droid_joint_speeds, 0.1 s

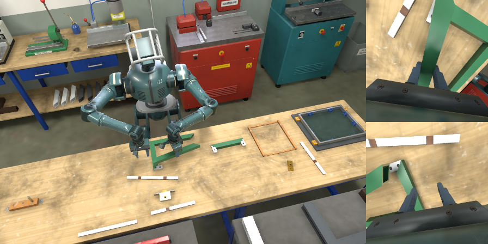R joints 103 28 -105 92 -79 80 62, 486 -104 976, 0 0 -100, -1 -100 0, 52. L joints 85 24 -80 83 85 -98 -17, 512 96 981, -1 0 -100, -97 -25 0, 30. Torso joints 394. Base. Camera 1449 62 2250, -68 7 -73, 15 99 -5

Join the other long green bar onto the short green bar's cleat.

[0.00, -0.01, 0.00, -0.01, 0.00, 0.00, 0.00, 0.53, 0.00, 0.01, 0.00, 0.00, 0.00, 0.00, -0.01, 1.00, 0.000, -0.026, 0.089, 0.18]
